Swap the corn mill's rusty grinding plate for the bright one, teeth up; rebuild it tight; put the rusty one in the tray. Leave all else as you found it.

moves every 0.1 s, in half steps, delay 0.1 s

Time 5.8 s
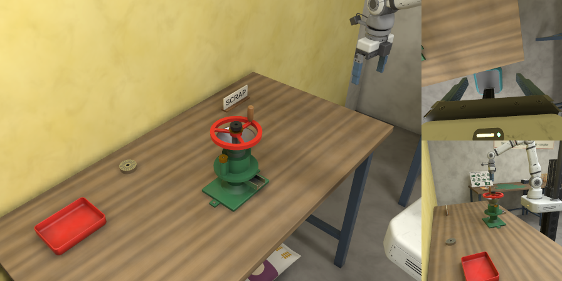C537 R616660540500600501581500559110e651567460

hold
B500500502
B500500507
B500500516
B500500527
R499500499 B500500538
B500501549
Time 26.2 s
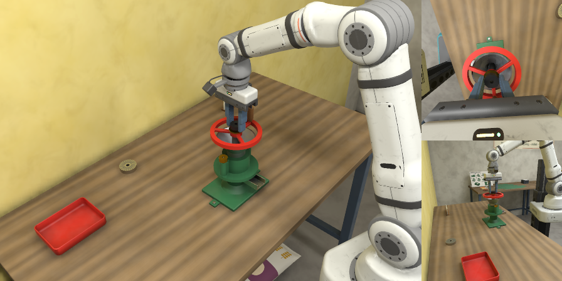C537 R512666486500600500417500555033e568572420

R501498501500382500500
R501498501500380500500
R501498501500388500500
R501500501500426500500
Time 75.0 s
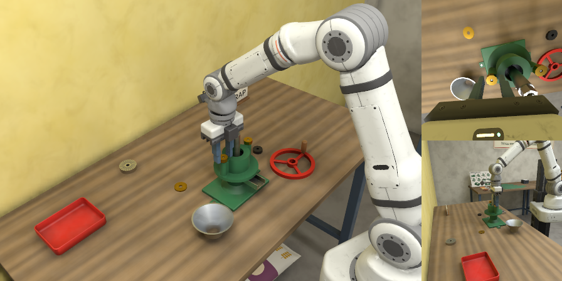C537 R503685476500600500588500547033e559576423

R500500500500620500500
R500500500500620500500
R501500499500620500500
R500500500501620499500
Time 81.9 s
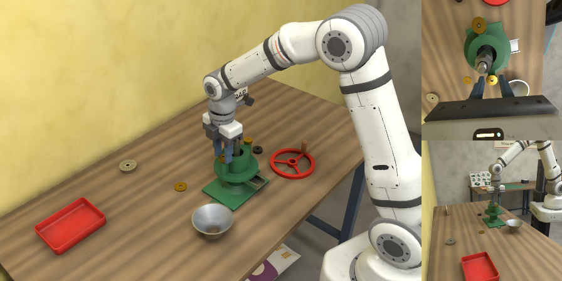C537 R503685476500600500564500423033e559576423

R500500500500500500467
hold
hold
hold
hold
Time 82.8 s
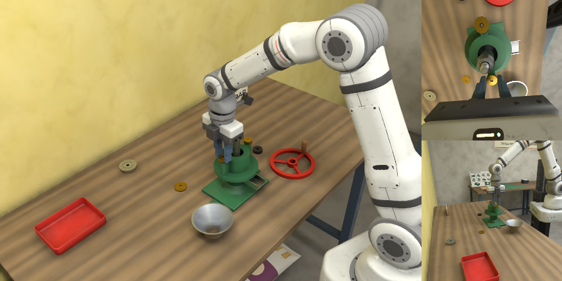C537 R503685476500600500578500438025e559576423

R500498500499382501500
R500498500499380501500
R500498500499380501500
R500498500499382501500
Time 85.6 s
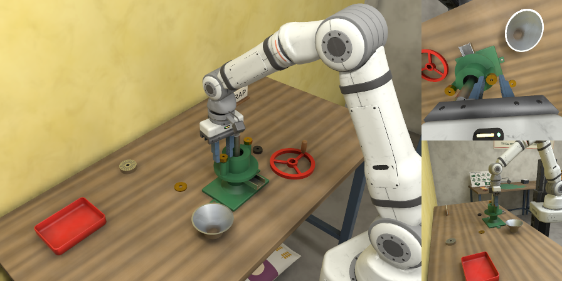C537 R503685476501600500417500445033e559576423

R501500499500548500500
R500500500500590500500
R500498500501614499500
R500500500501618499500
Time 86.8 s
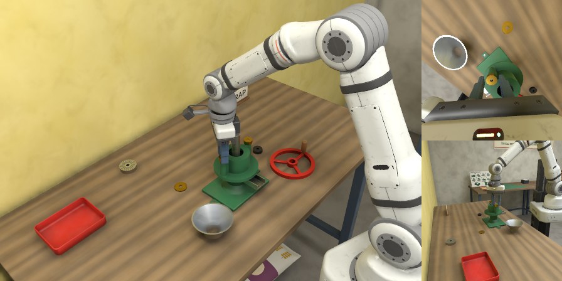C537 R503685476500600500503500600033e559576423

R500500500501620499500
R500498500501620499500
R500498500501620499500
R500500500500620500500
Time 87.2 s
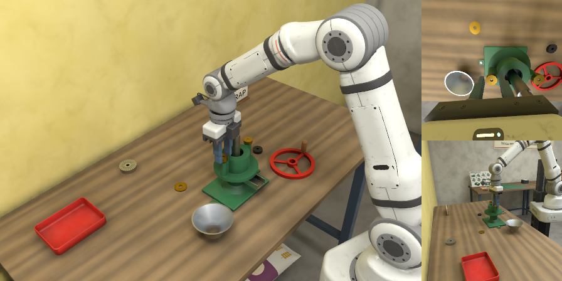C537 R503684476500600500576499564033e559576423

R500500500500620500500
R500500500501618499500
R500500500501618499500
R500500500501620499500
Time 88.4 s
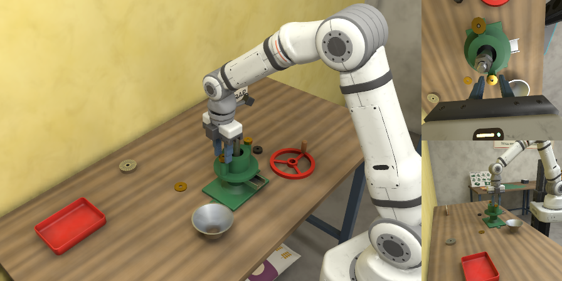C537 R503685476500600500563500423032e559576422

hold
hold
hold
R500500500500492500500
R500498500499452501500
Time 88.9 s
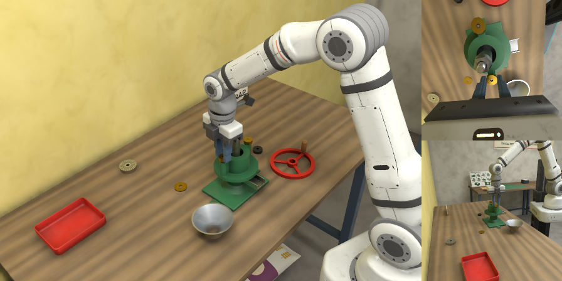C537 R503685476500600501564500423024e559576422

R500498500499410501500
R500498500499386501500
R500498500500382500500
R500498500500380500500
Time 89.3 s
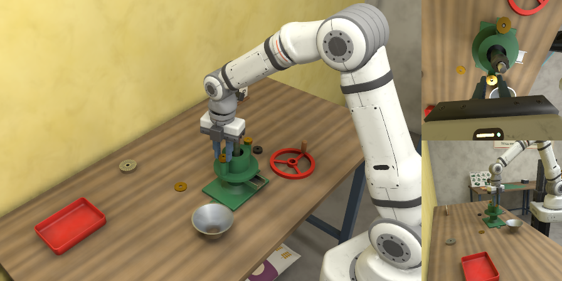C537 R503685476500600500597500474024e559575422

R500498500500380500500
R500498500497380500500
R500498500497380500500
R500496500499382501500
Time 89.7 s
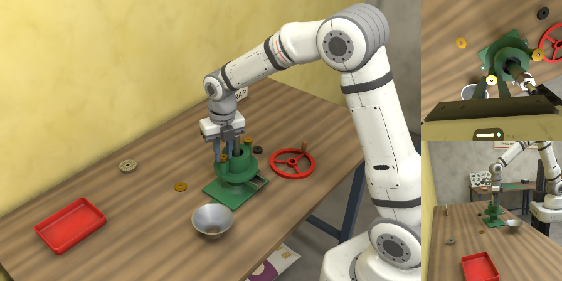C537 R503685476500600500584500554024e559576423

R500496500499382501500
R500496500499380501500
R500496500499380501500
R500496500499380501500
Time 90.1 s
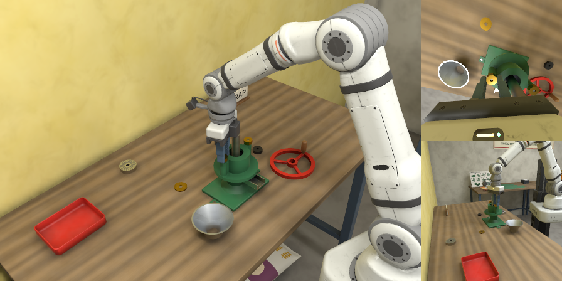C537 R503685476500600500516500599024e559576423

R500496500499380501500
R500496500499380501500
R500496500499380501500
R500494500499380501500
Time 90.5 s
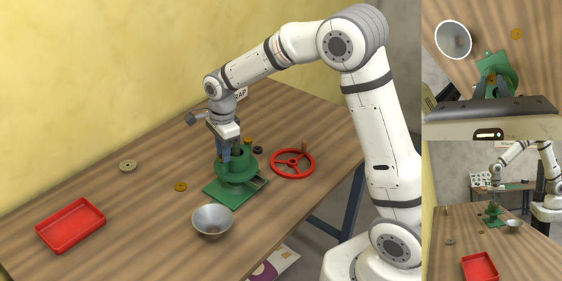C537 R503685476500600500438500578024e559575422

R500494500499380501500
R500494500499382501500
R500494500499382501500
R500494500499380501500
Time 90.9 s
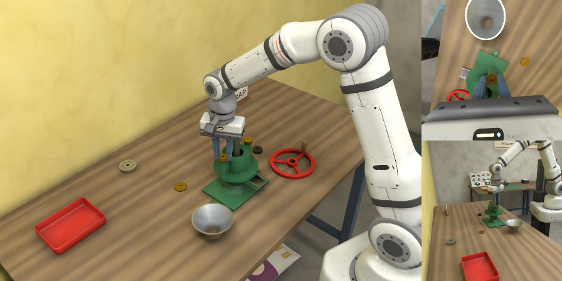C537 R503684476500600500400500506024e559575422

R500498500500388500500
R500500500500426500500
hold
hold
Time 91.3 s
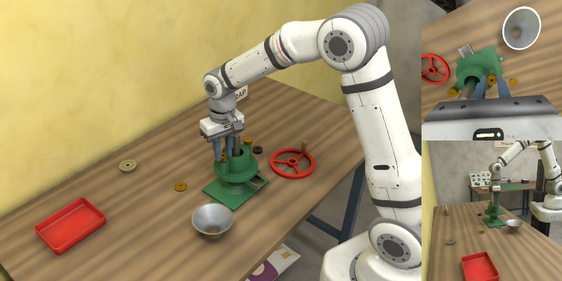C537 R503684476500600500416500446024e559575422

R501500499500500500500
R501498499
R500484500
R499468501500502500500
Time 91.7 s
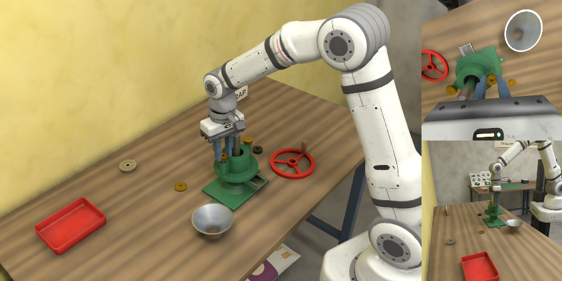C537 R503683476500600500416500445024e560575422

R494452506500508500500
R490448513500518500500
R477462525500532500500
R467484535500548500500
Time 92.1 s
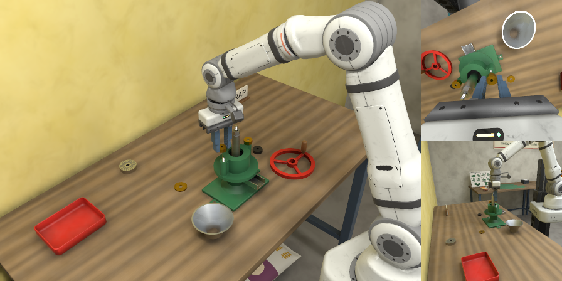C537 R502674478500600500412500453024e561574421

R460510542499572499500
R460526544501592499500
R461538543501604499500
R461540540503608500500
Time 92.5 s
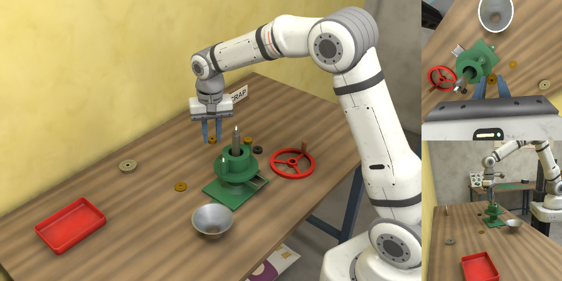C537 R493678487501600500401501513024e553581429

R464544538501610501500
R465546536501612499500
R468548536501612499500
R467548535501612499500
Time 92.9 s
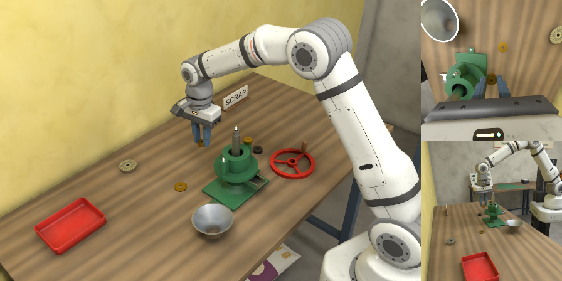C537 R486686494501600500432501573024e545589436

R468550533501610501500
R470552532501610501500
R471554531501610499500
R471556531501610499500
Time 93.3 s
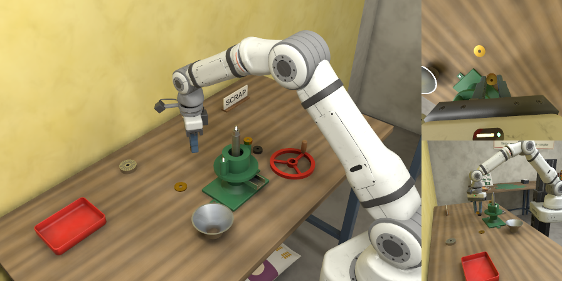C537 R480696501500600500502500600024e539598443

R471562531501598499500
R471570531501582501500
R478572524501554501500
R487566515501528501500
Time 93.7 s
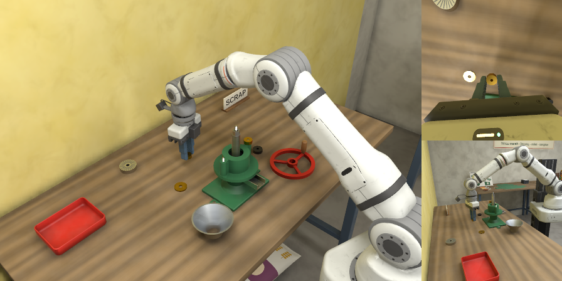C537 R474709507500600500562500579024e532610450

R496550507500510500500
R499534501
R500522500
R501514499
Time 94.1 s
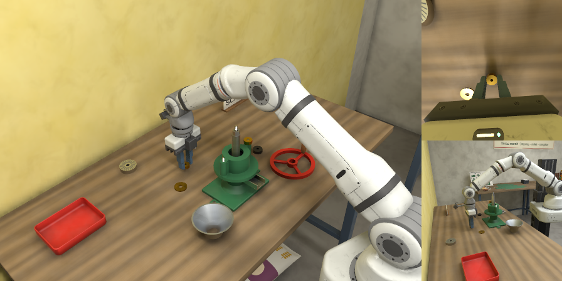C537 R473719508500600500567500574024e530615452

R500508500
hold
hold
R500502500
R500500500500500500510
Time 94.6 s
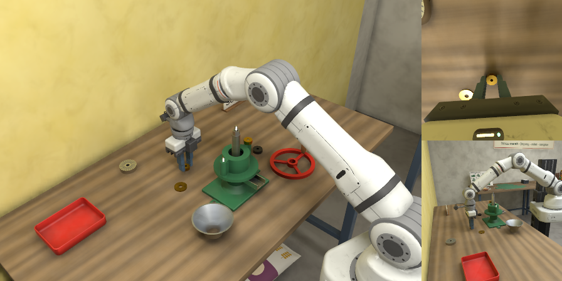C537 R473720508500600500567500574024e530615452

R500500500500500500509
hold
hold
R500496500
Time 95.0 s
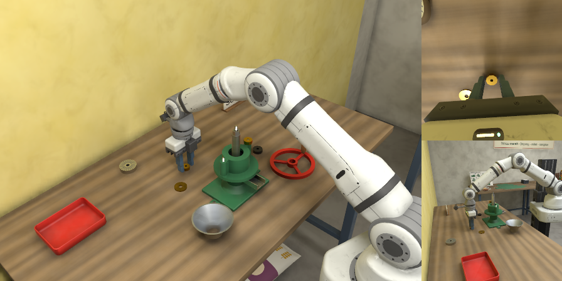C537 R473720508500600500567500574033e530615452

R500482500
R501462499500502500500
R504432499500512500500
R511410497500528500500
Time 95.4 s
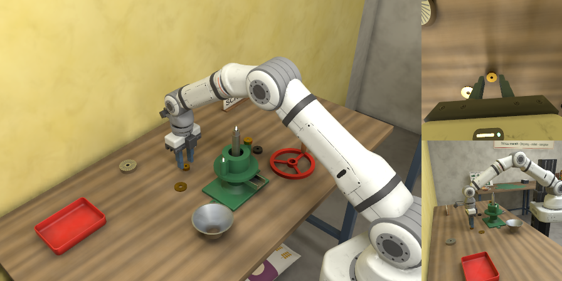C537 R473713508500600500570500572033e532611450

R521398496500560500500
R531398492501588499503
R537406489501608499500
R541416488500614500500
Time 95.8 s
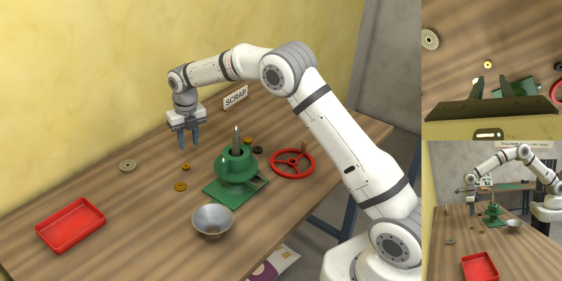C537 R479692507500600501597500525036e539599445

R545424490500616500500
R548428490499618499500
R551432487499618499500
R555436485500618497500
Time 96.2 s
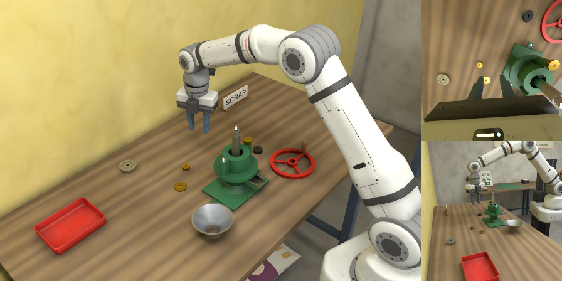C537 R488678504500600500584500446036e548589439

R560440484501616499500
R563444484501616499500
R567448483500618500500
R572456483500618500500
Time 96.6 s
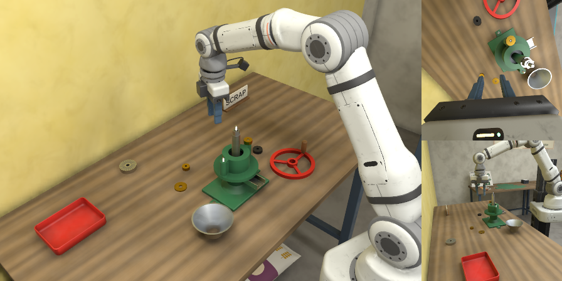C537 R501666501500600500518500402036e558580433

R575472480499610499500
R577488482500600497500
R567516483500582497500
R555540485501564499500
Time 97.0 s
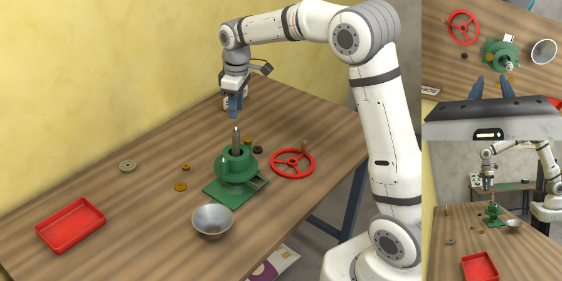C537 R516663497500600500450500413036e567574426

R536562491500542500500
R520570495500526500500
R509560497
R501542499500504500500
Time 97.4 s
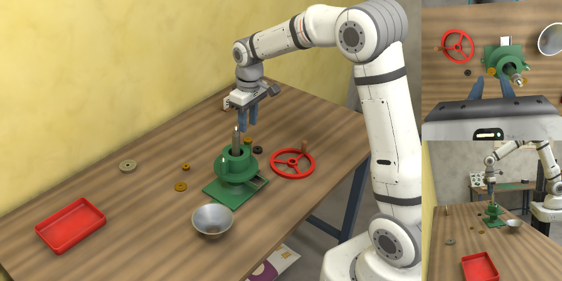C537 R521676496500600500433500426036e568575428

R500520500
R500508500
hold
hold
R500512500
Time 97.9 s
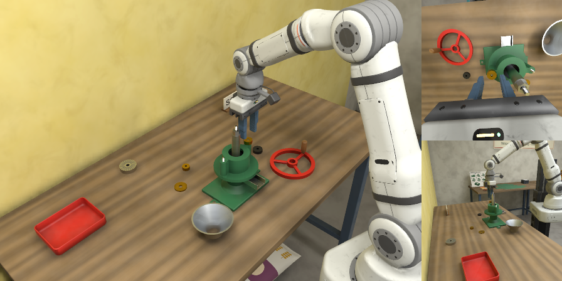C537 R521679496500600500432500426036e567575429

R501526499
R501532499
R500526500
R500516500
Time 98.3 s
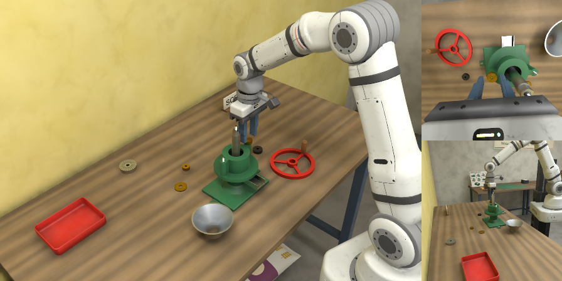C537 R522684496500600500432500426036e566577431

hold
hold
R500498500500500500464
hold
hold
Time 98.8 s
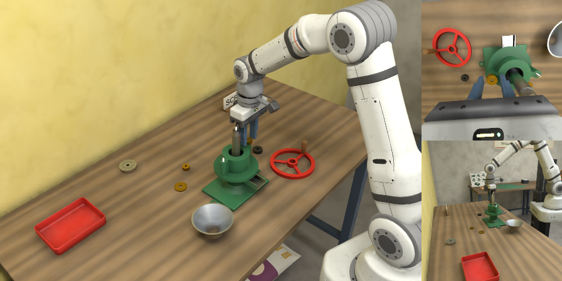C537 R522685496500600500432500426035e565577431

hold
hold
hold
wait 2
R500500500500454500500
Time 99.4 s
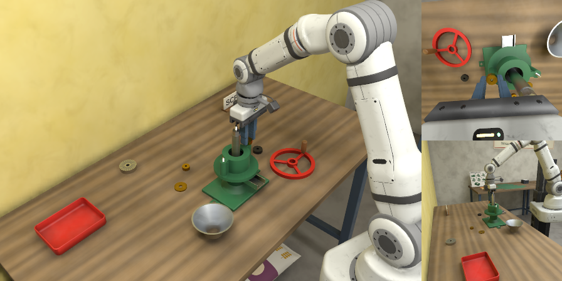C537 R522685496500600500432500426025e565577431

R500500500500408500500
R500500500500382500500
R500500500500382500500
R500500500499382501500
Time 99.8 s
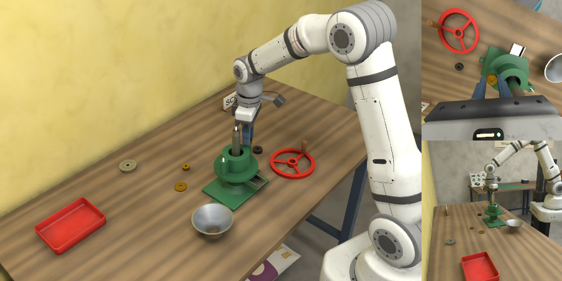C537 R522685496500600500487500401025e565577431

R500500500499382501500
R500500500499380501500
R500500500500380500500
R500500500500382500500
